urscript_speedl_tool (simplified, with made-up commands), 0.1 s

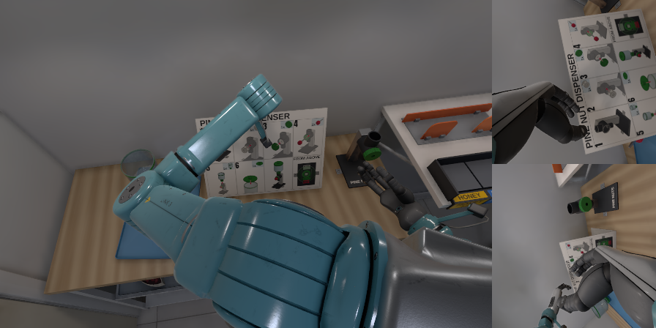R 271 503 309, -65 -49 58, -3 78 63, 55, tips 15 12 125, 21 82 125, 4 82 125. L -41 536 495, -63 76 18, -54 -25 -80, 28, tips 15 -25 124, 21 -68 125, 4 -68 125. Base. Camera 836, -2 84 55, 100 3 0

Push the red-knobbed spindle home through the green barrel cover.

right: speedl(in_tool([-0.037, -0.002, 0.065, 0.23, -0.10, 0.11]), a=5)
right: rq_move(107)
right: set_thumb([0.000, 0.000, 0.000])
right: set_index([0.000, 0.000, 0.000])
right: set_middle([0.000, 0.000, 0.000])
left: speedl(in_tool([-0.107, 0.068, 0.095, 0.02, 0.57, -0.47]), a=5)
left: rq_move(180)
left: set_thumb([0.000, 0.000, 0.000])
left: set_index([0.000, 0.000, 0.000])
left: set_middle([0.000, 0.000, 0.000])
set_base([0.000, 0.000, 0.00])
